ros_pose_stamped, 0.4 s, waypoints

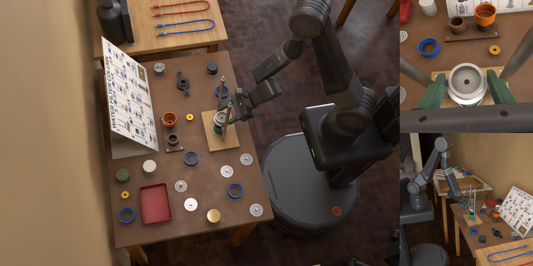R 497 -148 128, 73 0 -68, 0 -100 0, 60. Base. Camera 768 539 1499, -11 -42 -90, -98 19 3
pose: {position: {x: 0.4975, y: -0.1478, z: 0.1281}, orientation: {x: 0.917, y: 0.000, z: 0.400, w: 0.000}}
gripper: {position: 0.0599}
base: {forward: 0.0000, left: 0.0000, turn_left: 0.000}

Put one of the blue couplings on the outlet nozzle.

pose: {position: {x: 0.4670, y: -0.1411, z: 0.1597}, orientation: {x: 0.921, y: -0.012, z: 0.388, w: 0.007}}
gripper: {position: 0.0639}
base: {forward: 0.0002, left: -0.0001, turn_left: 0.000}
